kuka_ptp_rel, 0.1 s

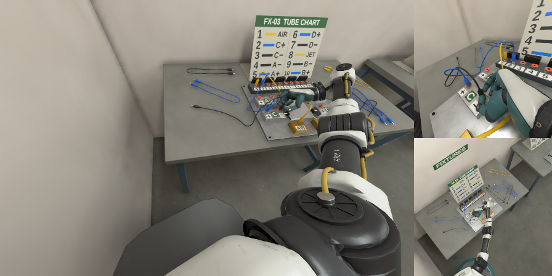R joints 51 66 32 104 -108 -33, 392 -587 47, -13 74 -65, 98 21 3, 2, tips 19 34 106, 18 58 107, 7 44 69, -10 41 61, -21 39 55. Torso joints 207. Base. Head -27 48. Camera 141 -42 486, 46 -30 -84, -45 -89 7

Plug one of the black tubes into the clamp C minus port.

PTP_REL {A1 -3.33, A2 1.19, A3 2.72, A4 3.64, A5 1.70, A6 1.13}
GRIP(13.1)
SET_thumb({thumb_x -0.2, thumb_y -1.8, thumb_z -0.7})
SET_index({index_x -0.2, index_y 1.1, index_z -0.5})
SET_middle({middle_x 0.0, middle_y -0.5, middle_z -0.9})
SET_ring({ring_x 0.0, ring_y -0.5, ring_z 1.4})
